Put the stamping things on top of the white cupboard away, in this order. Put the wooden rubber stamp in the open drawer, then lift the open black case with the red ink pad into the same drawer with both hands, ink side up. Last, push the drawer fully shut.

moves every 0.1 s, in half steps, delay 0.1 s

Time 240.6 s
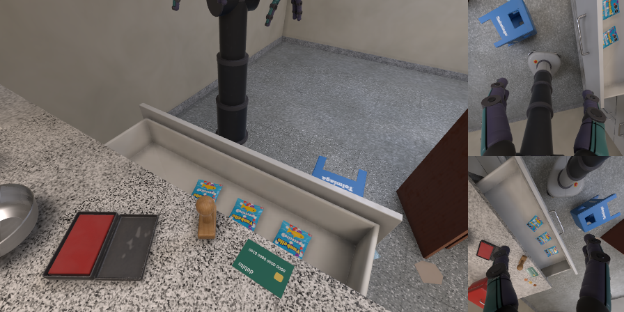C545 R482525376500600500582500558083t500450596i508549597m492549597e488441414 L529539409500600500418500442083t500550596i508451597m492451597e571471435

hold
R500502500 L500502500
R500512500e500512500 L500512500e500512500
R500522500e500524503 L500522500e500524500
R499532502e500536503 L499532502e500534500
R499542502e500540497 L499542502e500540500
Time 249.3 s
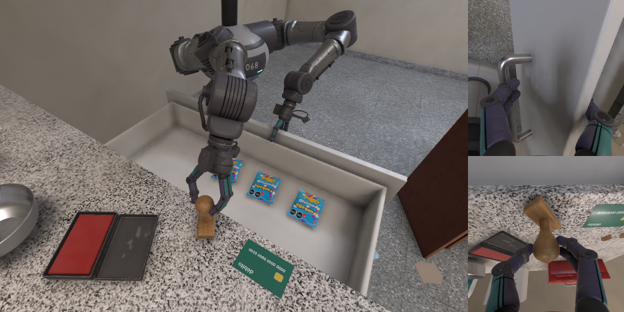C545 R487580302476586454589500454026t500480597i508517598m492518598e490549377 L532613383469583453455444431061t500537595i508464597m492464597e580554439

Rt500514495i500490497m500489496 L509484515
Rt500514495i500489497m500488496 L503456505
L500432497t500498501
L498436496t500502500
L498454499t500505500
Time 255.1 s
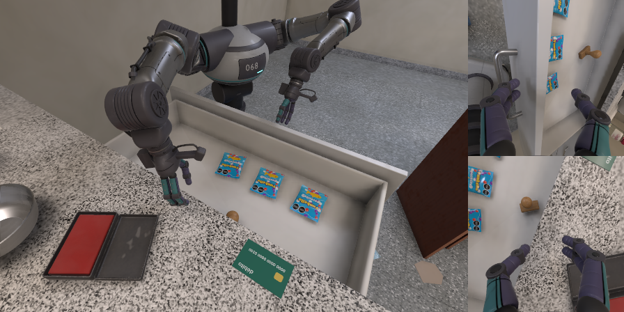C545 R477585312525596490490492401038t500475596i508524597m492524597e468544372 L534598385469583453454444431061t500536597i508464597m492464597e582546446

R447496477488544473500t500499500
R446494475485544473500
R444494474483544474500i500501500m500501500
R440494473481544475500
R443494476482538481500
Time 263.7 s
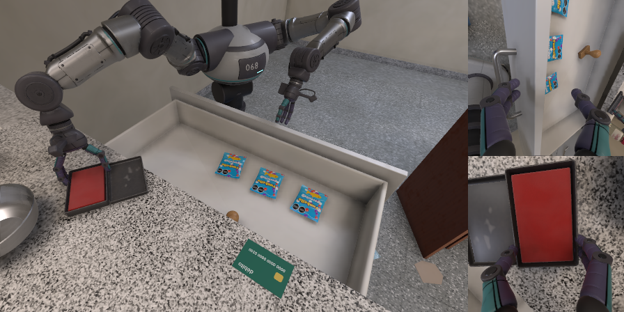C545 R423592327515596475409504460067t500461597i508538597m492539597e454537376 L533598385469583453454444431061t500536597i508464597m492464597e581546445

R521500496500458500500t500531496i500475498m500474498 L454480471493532474500t500491500i500506500m500506500
R525500494500452500500t500530497i500476499m500476499 L457482474489540471500t500499500i500502500m500499500
R526500493500452500500t500529497i500477499 L463484476485542470500t500497500i500502500m500503500
R529500492500452500500t500528497m500477499 L468486480484542472500t500504500i500499500m500499500
R531500493500450500500 L468486483481542472500t500501500i500502500m500502500
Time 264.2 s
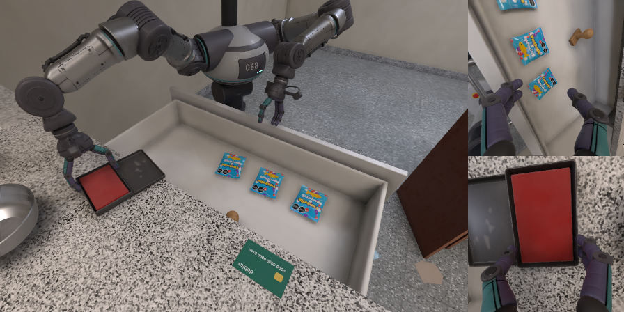C545 R428592326523596482427504432067t500461596i508539597m492539597e452538376 L523594378474585455429452450053t500531597i508468597m492467597e570544436

R531500493500450500500t500529497m500476499 L471488482478542476500t500495500i500507500m500506500
R533500493500452500500t500531497i500476499m500475499 L471488482477542477500t500500499i500499500m500499500
R536500493500452500500 L471488482474542477500t500495500i500503500m500503500
R536500493500452500500 L471488482473542479500t500501500i500498500m500499500
R536500493501452498500 L472488483474542482500t500501500
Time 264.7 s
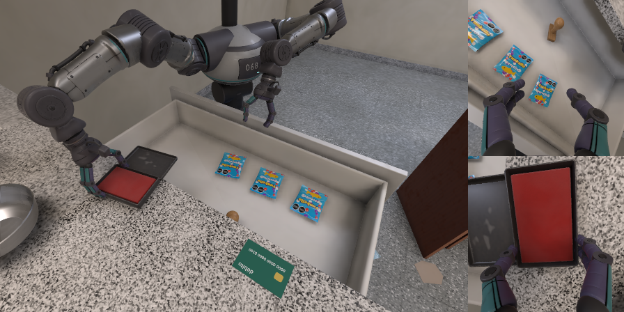C545 R438592324528596495470504405067t500461596i508539597m492539597e452542374 L513590372475581447405469497050t500531596i508470597m492469597e564543432

R538500494501452498500t500532496i500475498 L471488482471542485500t500501500i500500499m500501500
R539500495500452500500 L469486481469542488500t500498500i500503500m500503500
R541500496500450500500 L469486481470542489500t500492499i500507499m500506499
R541500499500450500500 L468486480469542491500t500499500i500501500m500501500
R541500499500452500500 L466486479469538494500t500496500i500504500m500503500
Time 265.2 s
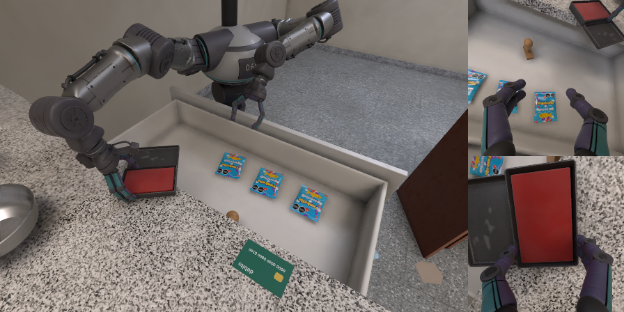C545 R448592322528596509517505402067t500460596i508538597m492539597e455547371 L505586367463570439410488541045t500529596i508472597m492472597e562545429

R543500500500452500500 L471488482477530497500t500503500i500498500m500499500
R543500500500452500500t500530497i500476499 L480490487484520500500m500499500
R543500503500452500500 L491496493492510501500
R543500503501452498500
R543500506501452498500
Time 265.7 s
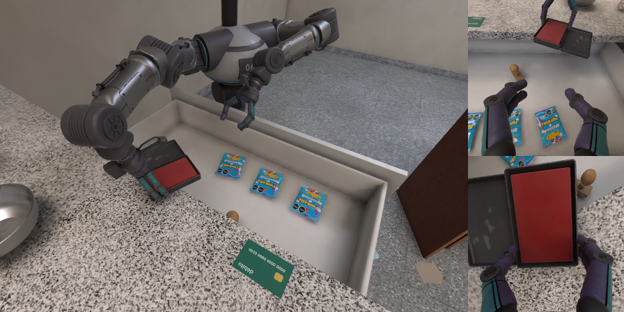C545 R460592323520596520559504420067t500460596i508538597m492539597e460551369 L498583363449559437422500563045t500529596i508473597m492472597e560549427

R542500508500452500500
R542500508500452500500
R541500509500450500500
R540500511500450500500 L499498502
R539500512500452500500
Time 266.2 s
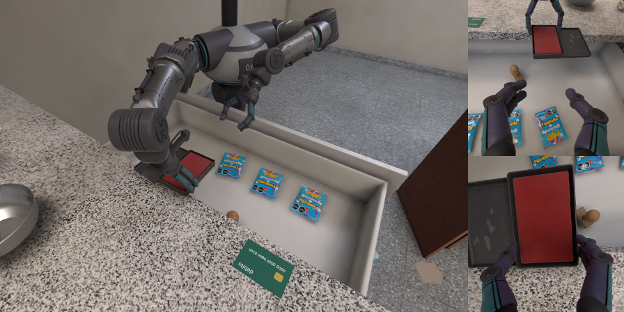C545 R470592324511596527587504451067t500460596i508538597m492539597e468553368 L498583363449559437422500563046t500529596i508472597m492472597e560549427

R537500514500452500500e543490510
R536498516500452500500 L500500500
R536498516500452500500
R532500515501456498500
R524500511501466498500
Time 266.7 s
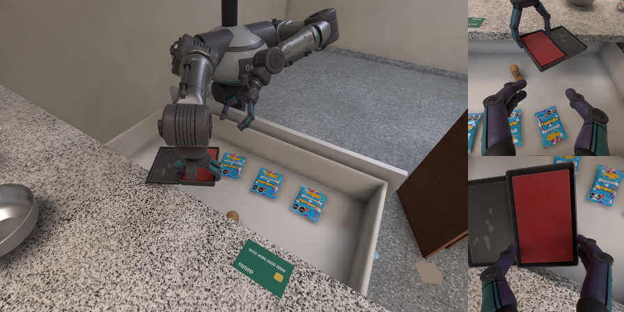C545 R481592328495596529600505500067t500460596i508538597m492539597e479550371 L498583363449559437422500563046t500529596i508472597m492472597e560549427

R517498508498476499500
hold
hold
R500500500500500500500
hold
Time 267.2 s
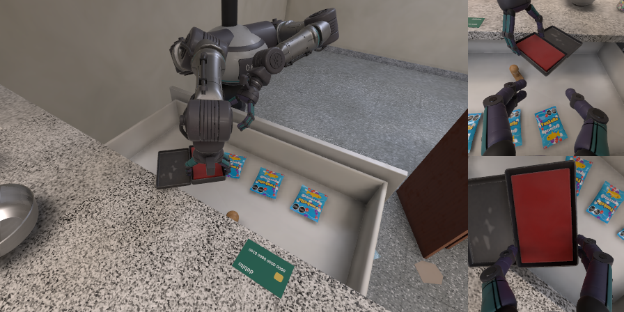C545 R485592330490596527598505519067t500460596i508538597m492539597e482548373 L498583363449559437422500563046t500529596i508472597m492472597e560549427

L498500499
L493506492
L487514485
L479526471500502500500
L472534461t500498500i500502500m500502500
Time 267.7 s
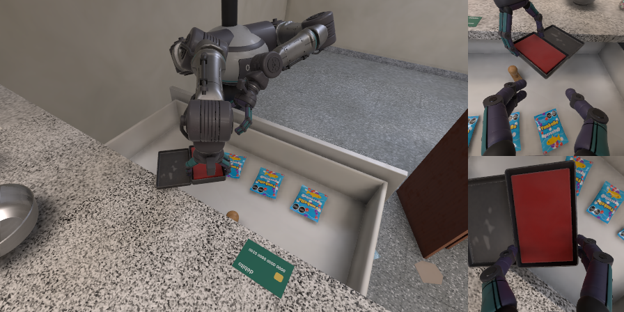C545 R485592330490596527598505519067t500460596i508538597m492539597e482548373 L496586360449559437422500563046t500529596i508472597m492472597e558551426

L471534462500502500500t500496500i500503500m500503500
L475528470t500489498i500508499m500508499
L482518478t500498500i500502500m500502500
Rm500476499 L490510487
L497504495
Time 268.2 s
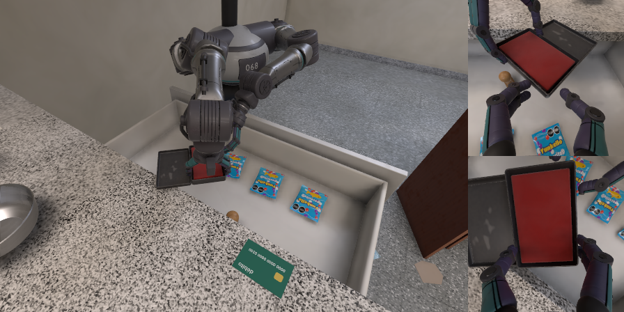C545 R485592330490596527598505519067t500460596i508538597m492539597e482548373 L490593352448559438423500564035t500523595i508477596m492477597e548561420

L498502499
hold
Lt500498500i500502500m500502500
Lt500495500i500505500m500505500
Lt500491500i500509500m500509500
Lt500489500i500499500m500511500
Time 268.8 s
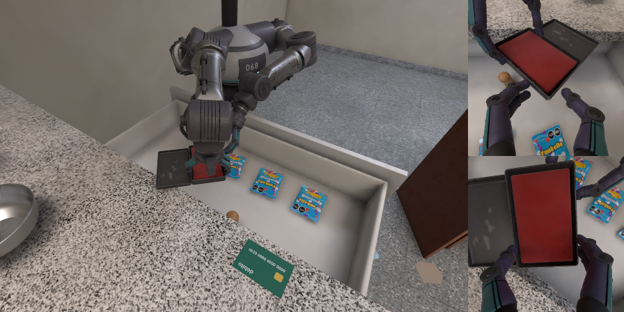C545 R485592330490596527598505519067t500460596i508538597m492539597e482548373 L489594351448559438423500564036t500524596i508476596m492477597e547562420

Lt500497499i500503499m500502499
Lt500496498i500505499m500501499
Lt500493497i500512498m500504498
Li500511499m500505499
Li500510499
